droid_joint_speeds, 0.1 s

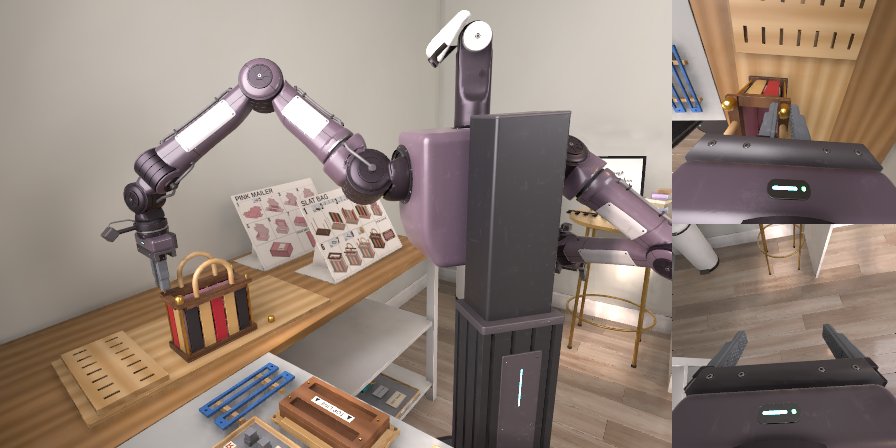R joints -49 31 12 126 25 -60 51, 322 -477 -5, 40 -55 -73, -81 -59 0, 110. L joints 152 37 97 92 33 44 65, 162 700 180, 0 -1 -100, 82 57 0, 17. Torso joints 663. Base. Camera -743 419 542, 95 -14 -27, -16 -98 -6

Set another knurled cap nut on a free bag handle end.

[0.00, 0.00, 0.00, 0.00, 0.01, 0.00, 0.00, 0.00, -0.03, 0.07, 0.02, -0.03, -0.01, -0.04, -0.02, 1.00, 0.000, 0.000, 0.000, 0.00]
